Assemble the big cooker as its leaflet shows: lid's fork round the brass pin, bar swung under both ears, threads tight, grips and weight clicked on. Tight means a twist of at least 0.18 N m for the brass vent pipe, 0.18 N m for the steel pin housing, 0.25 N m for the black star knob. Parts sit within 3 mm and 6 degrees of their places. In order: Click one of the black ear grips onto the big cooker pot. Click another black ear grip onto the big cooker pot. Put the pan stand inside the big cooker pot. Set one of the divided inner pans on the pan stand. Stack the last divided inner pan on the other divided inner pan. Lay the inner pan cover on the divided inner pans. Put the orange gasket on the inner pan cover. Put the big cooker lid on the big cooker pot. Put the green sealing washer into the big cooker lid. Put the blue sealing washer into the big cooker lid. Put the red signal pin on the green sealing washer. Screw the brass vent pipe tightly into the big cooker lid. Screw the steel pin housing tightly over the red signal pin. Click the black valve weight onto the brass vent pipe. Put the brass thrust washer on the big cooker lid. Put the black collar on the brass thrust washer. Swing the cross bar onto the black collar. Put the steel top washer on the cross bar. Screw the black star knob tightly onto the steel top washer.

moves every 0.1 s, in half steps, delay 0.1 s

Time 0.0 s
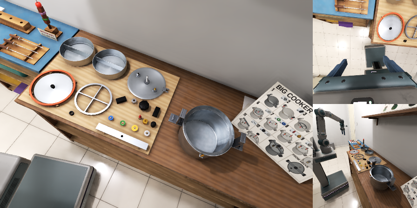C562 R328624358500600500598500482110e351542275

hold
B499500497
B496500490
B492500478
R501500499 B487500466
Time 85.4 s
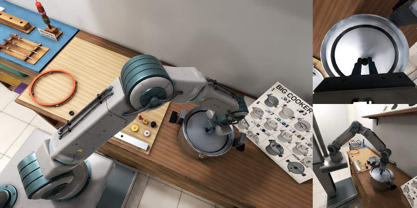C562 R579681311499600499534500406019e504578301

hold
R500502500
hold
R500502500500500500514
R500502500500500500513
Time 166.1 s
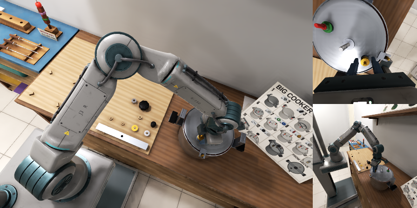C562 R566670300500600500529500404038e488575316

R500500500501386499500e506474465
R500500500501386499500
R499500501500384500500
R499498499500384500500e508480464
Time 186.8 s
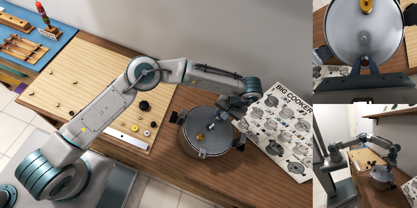C562 R590670324500600500435500576024e502604326

R501500501500610500500
R501500501500602500500
R501500501500564500500e503514506
R500500500500524500515
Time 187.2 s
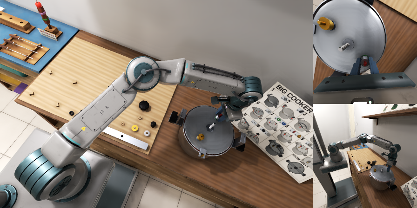C562 R590670324500600500496500600024e502607327

hold
R500500500500500500500
hold
R500500500500492500500
R500500500500454500500
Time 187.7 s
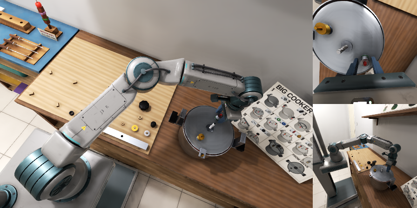C562 R590670324500600500497500600039e502607327

R503498500500412500500
R503496500500390500500e502486490
R500498500500386500500
R499500499500386500500
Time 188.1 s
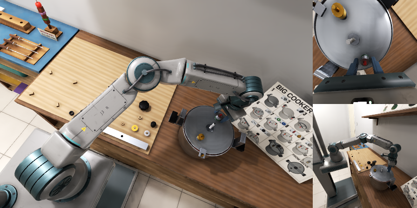C562 R590670324500600500439500579039e502604326

R499500499500386500500e500484492
R500498500500386500500
R499500501500386500500
R500498500500386500500e502482487
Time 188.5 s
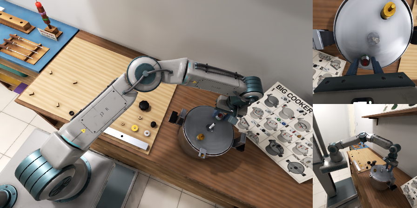C562 R590670325500600500400500509039e502600323

R500500497500386500500
R500500500500386500500
R500500500500386500500e505486488
R500500500500386500500
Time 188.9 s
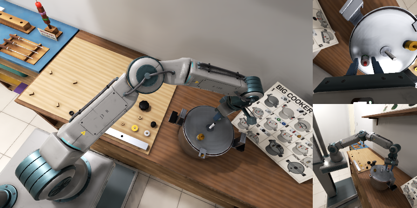C562 R590670324500600500426500432039e503597321

R500500500500386500500
R499498499500386500500e505484485
R499500499501386501500
R500500500500386500500
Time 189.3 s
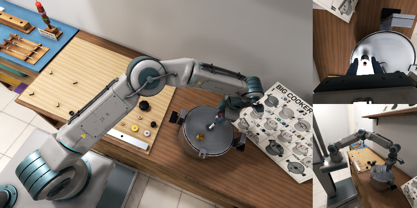C562 R590670324500600500500500400039e504593317

R500500500500386500500
R499498501500386500500e505488485
R500500500500386500500
R500500500500386500500
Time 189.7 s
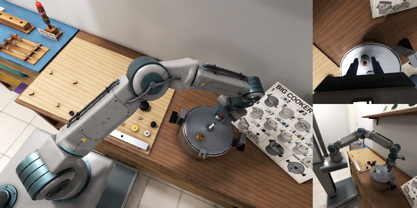C562 R590670324500600500574500433039e505590313

R500500500500386500500
R500500500500386500500e505488482
R500500500500386500500
R499500501500386500500
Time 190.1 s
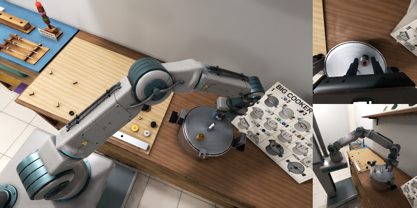C562 R590670324500600500600500509039e507588309

R499500499500386500500
R500500500501386501500e507492481
R500498500501386501500
R500500500500386500500
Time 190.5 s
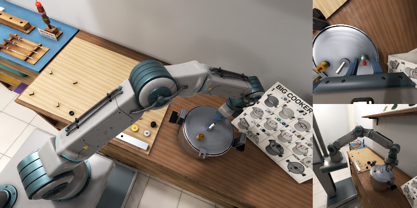C562 R590670324499600500560501580039e508586304

R500500500501390499500
R500500500500414500500
R500500500500438500500
R497502500501452501500e517494456
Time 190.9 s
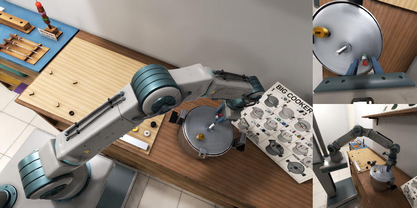C562 R590670324500600499495501600039e510584300

R497502500501454501500e530494422
R501498499500458500500e536500411
R503496500501474499500
R500498503501490499461e510502478
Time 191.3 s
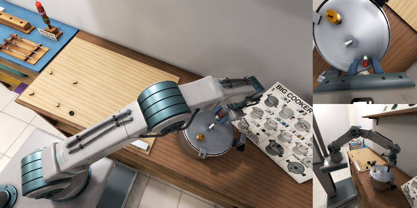C562 R590670324500600500464500593039e516584286

hold
hold
hold
hold
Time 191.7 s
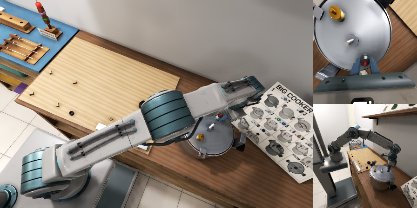C562 R590670324500600500462500593026e516584285

hold
R500502500500546500500
R500502500500594500500
R500502500500614500500
R499502501500614500500
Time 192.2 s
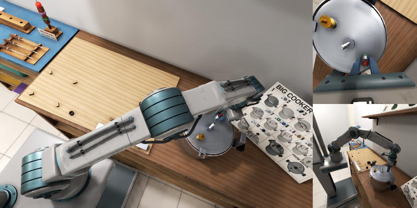C562 R590670324500600500504500600026e514583288

R499502501500614500500
R499502501500614500500
R500502500499614501500
R500502500499614501500
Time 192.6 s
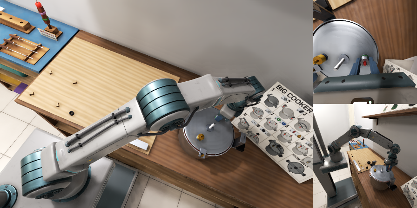C562 R590670324500600500576500565026e513583293

R501502501500614500500
R501502501500614500500
R501502501499614501500
R501502501499614501500
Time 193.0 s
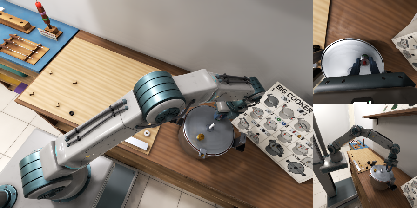C562 R590670324500600501599500487026e511584297

R501502501500614500500
R501502501500614500500
R501502501500614500500
R501502501500614500500
